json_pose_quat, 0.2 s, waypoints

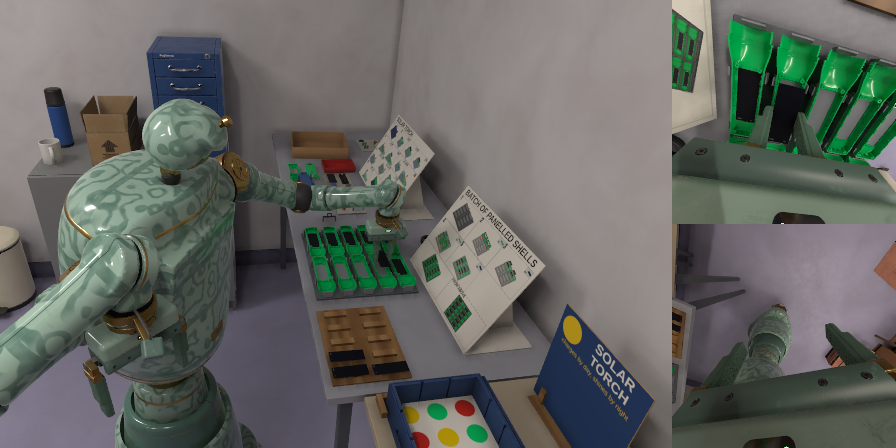R 238 -364 317, 1 1 -100, -43 -90 -1, 110. L 478 441 68, 0 0 -100, -90 -43 0, 31. Base. Camera 600 -789 895, -19 84 -51, 97 25 6
{"right": {"position": [0.238, -0.364, 0.317], "rotation": [0.005, -0.975, 0.220, -0.006], "gripper": 0.110}, "left": {"position": [0.478, 0.441, 0.068], "rotation": [0.002, -0.846, 0.534, 0.001], "gripper": 0.031}, "base": [0.000, 0.000, 0.000]}

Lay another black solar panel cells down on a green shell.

{"left": {"position": [0.477, 0.441, 0.054], "rotation": [0.001, -0.846, 0.533, 0.002], "gripper": 0.025}}
